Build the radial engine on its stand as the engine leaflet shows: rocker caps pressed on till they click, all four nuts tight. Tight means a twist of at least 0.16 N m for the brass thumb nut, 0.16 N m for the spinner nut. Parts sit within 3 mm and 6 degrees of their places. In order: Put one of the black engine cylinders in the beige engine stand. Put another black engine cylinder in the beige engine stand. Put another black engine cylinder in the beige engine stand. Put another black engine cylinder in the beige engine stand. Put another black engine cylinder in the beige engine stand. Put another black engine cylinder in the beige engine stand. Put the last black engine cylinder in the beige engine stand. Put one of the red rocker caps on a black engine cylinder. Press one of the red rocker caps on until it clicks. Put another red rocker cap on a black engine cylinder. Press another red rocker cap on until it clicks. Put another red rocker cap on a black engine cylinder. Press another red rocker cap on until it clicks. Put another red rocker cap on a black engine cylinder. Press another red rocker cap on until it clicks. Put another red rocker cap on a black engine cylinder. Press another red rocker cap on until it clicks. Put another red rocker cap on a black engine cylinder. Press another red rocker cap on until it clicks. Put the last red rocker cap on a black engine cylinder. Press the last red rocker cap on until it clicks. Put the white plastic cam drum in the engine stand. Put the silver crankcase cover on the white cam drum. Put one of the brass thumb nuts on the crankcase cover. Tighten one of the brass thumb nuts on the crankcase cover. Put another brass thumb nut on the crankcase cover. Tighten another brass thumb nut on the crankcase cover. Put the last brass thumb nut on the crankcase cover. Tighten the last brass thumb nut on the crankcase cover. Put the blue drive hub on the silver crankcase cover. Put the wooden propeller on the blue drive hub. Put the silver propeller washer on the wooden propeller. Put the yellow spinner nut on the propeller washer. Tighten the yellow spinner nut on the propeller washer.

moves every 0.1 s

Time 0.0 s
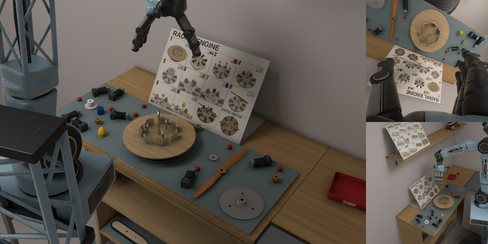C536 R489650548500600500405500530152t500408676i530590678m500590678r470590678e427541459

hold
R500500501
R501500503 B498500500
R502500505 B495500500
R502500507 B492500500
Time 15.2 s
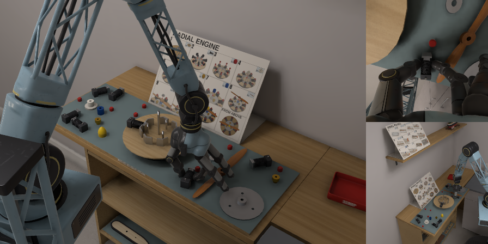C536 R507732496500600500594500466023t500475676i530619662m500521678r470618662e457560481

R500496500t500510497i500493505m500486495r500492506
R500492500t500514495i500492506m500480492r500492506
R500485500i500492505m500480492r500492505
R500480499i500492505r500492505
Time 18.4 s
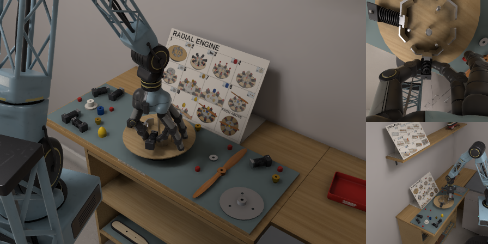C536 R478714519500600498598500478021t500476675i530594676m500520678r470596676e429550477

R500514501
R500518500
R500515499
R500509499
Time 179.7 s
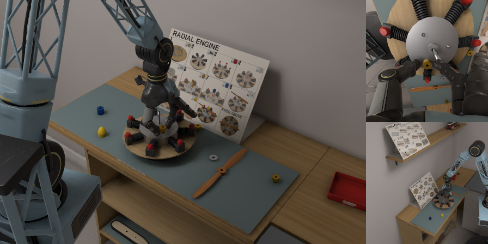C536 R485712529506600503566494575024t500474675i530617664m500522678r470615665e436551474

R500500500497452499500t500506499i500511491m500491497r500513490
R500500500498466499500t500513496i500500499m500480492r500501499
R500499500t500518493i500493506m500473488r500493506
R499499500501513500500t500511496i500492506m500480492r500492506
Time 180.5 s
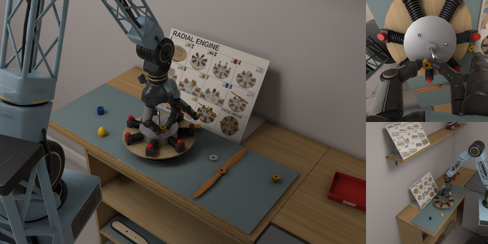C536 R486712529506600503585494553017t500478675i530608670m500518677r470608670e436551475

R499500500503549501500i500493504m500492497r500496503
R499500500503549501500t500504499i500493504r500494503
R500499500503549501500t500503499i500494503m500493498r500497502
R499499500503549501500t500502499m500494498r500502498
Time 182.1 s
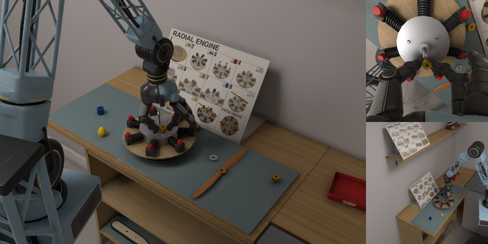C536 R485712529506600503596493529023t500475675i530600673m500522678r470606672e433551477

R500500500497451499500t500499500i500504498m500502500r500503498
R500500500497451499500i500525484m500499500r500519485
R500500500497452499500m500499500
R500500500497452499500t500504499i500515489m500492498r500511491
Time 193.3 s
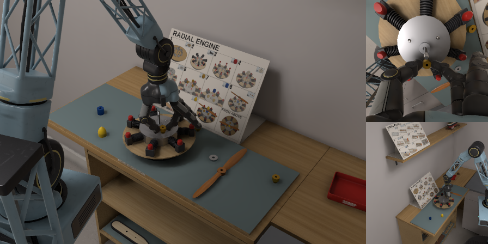C536 R486712529506600503599494515016t500479675i530608670m500518677r470607670e433551477

R500500500503548501500t500504499m500494498r500496503
R500500500503547501500t500503499m500496499r500497502
R500500500502532500500t500501500m500498500r500499500
R500500500501511500500t500500499m500499500r500503497
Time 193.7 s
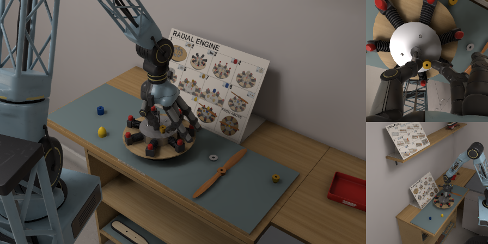C536 R485712529506600503592495461018t500478676i530608670m500519678r470601675e429552480

R500500500499485499500t500499500i500500501m500500499r500506496
R500500500498463499500m500500499r500507496
R500500500497452499500t500499500m500501500r500506496
R500499499497451499500t500498500m500502500r500506496
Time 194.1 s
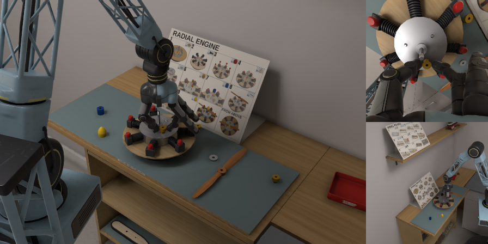C536 R485712529506600503599493513021t500476676i530607671m500521678r470605672e432551478

R500500500497451499500t500498500
R500500500497451499500r500504497
R501500500497451499500t500501500i500518486m500499500r500520484
R500500500497452498500m500498500
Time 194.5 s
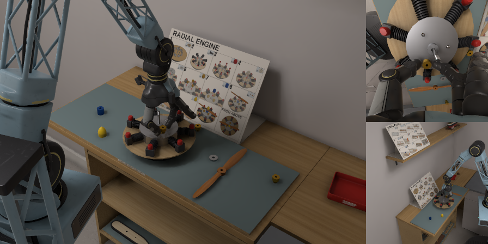C536 R486712529506600503565494575023t500475676i530615665m500522678r470611668e437551474

R500500500497452498500t500499500m500501500
R500500500497466499500t500502500m500499500
R500499500499487500500t500506498i500500499m500490497r500505495
R500500500501513501500t500513496i500495504m500480493r500501499
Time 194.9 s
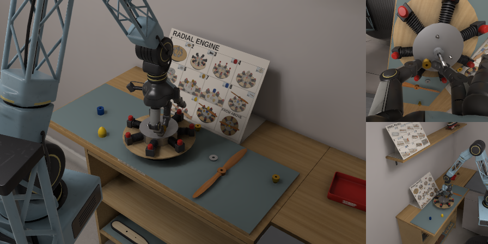C536 R485712529506600503533495594018t500478675i530622659m500519677r470618663e440550472

R500500499502535501500t500499500i500501499m500501500r500506495
R500500500503547501500t500504499i500500501m500493498r500505495
R500499500503550501500t500509497i500493506m500485494r500501499
R500500500503549501500t500511497i500493506m500483494r500494505
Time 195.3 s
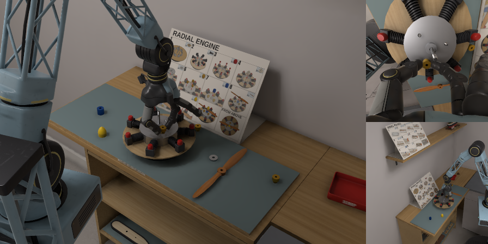C536 R486712529506600503585493552016t500478675i530618663m500518677r470620661e436551475

R499500500503549501500t500510497i500491507m500485495r500492506
R499499500504549501500t500508498i500494504m500488496r500492506
R500500500504548501500t500506498i500495503m500489496r500492506
R500500500503548501500t500504499i500498501m500492497r500492505
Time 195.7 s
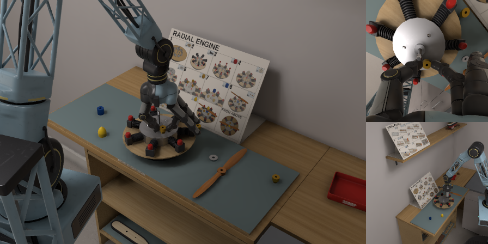C536 R486712529506600503598494483016t500479675i530605672m500518677r470611668e431551478

R500500500502536501500t500503499m500494498
R500500500501517500500t500502499i500506496m500496498r500498501
Ri500508495m500496499r500499500
Rt500502499i500509494m500497499
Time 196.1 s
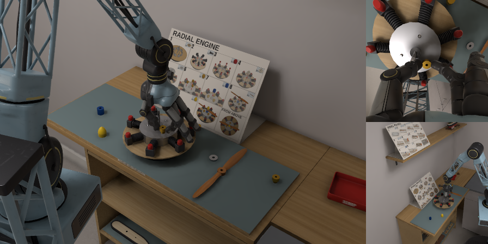C536 R486712529507600503591495460018t500478675i530608671m500519677r470605671e428552480

Rt500503499i500505496m500495499
R500500500500499500500t500501499i500501500m500498499r500501500
R500500500500498500500t500499500i500496502m500499500
R500500500499486500500m500501500
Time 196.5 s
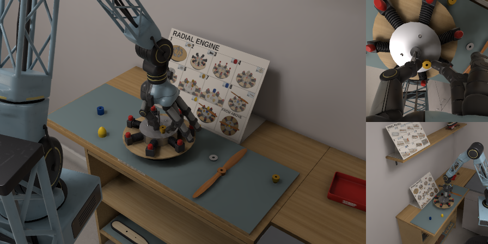C536 R485712529507600503593495463019t500477675i530607671m500519678r470606671e428552480

R500500500498467500500t500499500i500497502
R500500500497455499500t500499500i500500501m500501500
R500500500497451499500t500498500m500501499
R500500500497451499500t500498500m500502499
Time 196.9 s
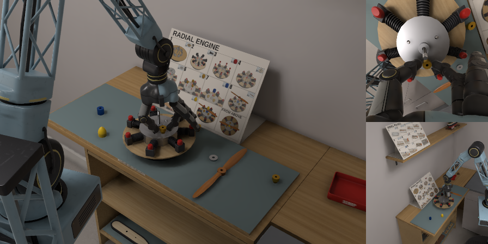C536 R485712529506600503596493527022t500476675i530606672m500521677r470606671e433551477

R500500500497451499500
R500500500497452499500t500500501i500514490m500501501r500519486
R500499500497452499500t500500501i500520484m500501501
R500499500497452499500t500507498i500516488m500490497r500512491
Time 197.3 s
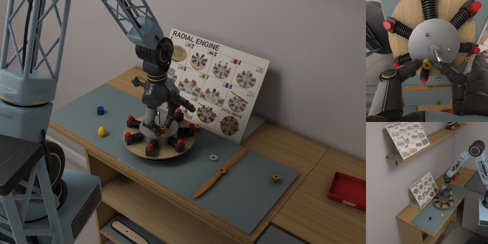C536 R485712529506600503554494584025t500475676i530617664m500523678r470622660e438551473

R500500500498462499500t500503500i500510491m500499500r500505495
R500500500499482499500t500504499i500506495m500496499r500501499
R500500500500507500500t500508497i500499500m500488496r500498502
R500500500502531501500t500513495i500492506m500480492r500495504
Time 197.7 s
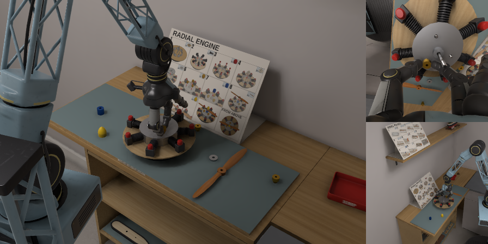C536 R485712529506600503542495591017t500479675i530621660m500518677r470620661e439550472

R500500500503546502500t500511496m500483494r500493506
R500499499503550501500i500492506m500485494r500491506
R500500500503549501500t500509497i500492505m500486495r500492506
R500500500503549501500i500492505m500488496r500492505
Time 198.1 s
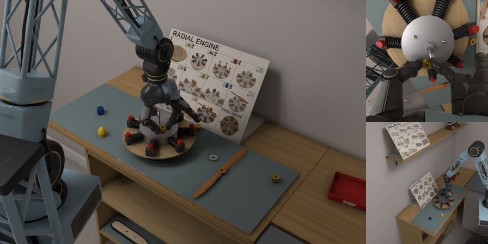C536 R485712529506600503592493540016t500479675i530611667m500518677r470611668e435551476

R500499500503549501500t500507498i500492505m500489496r500492505
R500500500503548501500i500492505m500490497r500496503
R500500500503548501500t500506498i500492505m500491497r500495503
R500499500503539501500t500503499i500498501m500495498r500498501
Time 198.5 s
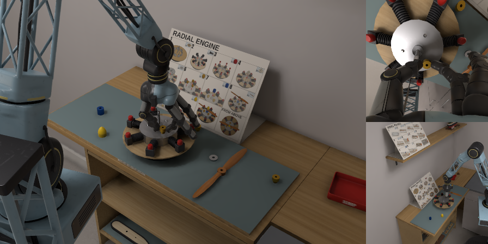C536 R485712529506600503595495470017t500479675i530602673m500519677r470603673e430552479

R500500500501520500500t500501500i500504497m500499500r500503498
R500500500500495499500t500499500m500500499r500507496
R500500500498471499500m500501500
R500500499497456499500t500499500i500502499r500505497
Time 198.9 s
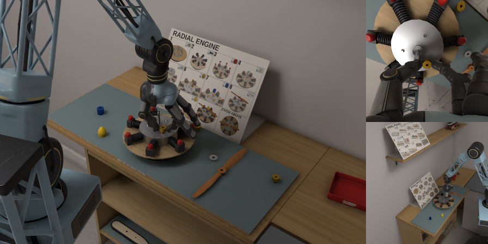C536 R485712529507600503599494487020t500477676i530607669m500520677r470607671e430551479

R500500500497451499500t500499500m500501500r500503498
R500500500497451499500t500498500
R500500500497451499500
R500500500497451499500t500499500i500507495m500502501r500505496
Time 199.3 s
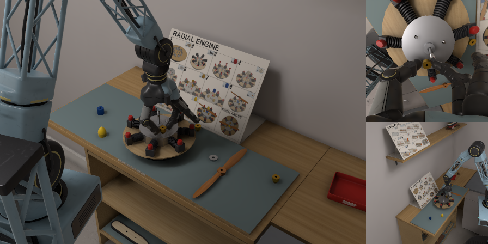C536 R485712529506600503582493557023t500475676i530608669m500521677r470608670e435551475

R500499500497452499500i500517488r500517486
R500499500497452499500t500505498i500514490m500493498r500515488
R500500500497459499500t500502500i500510492m500498500r500514488
R500500500498478499500t500504499i500502498m500494498r500508493
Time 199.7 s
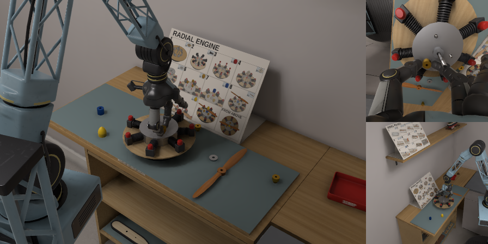C536 R485712529506600503533495594019t500477675i530623658m500520677r470619662e439550472

R500500500500502500500t500509497i500496504m500485495r500502499
R500500500502527501500t500514495i500493506m500478491r500497503
R500500500503543502500t500512495i500492506m500481492r500493506
R500500499503549501500t500511496i500492506m500483493r500492506
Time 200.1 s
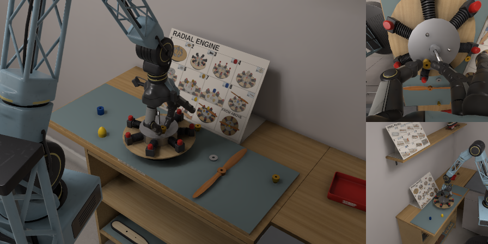C536 R486712529506600503569494573016t500479675i530616664m500518677r470616665e438551474

R500500499503550501500t500509497i500492505m500486495r500492506
R500499500503549501500t500508498i500492505m500487496
R500499500503548501500t500507498i500492505m500488496r500499501
R500500500503548501500i500492505m500489496r500499500
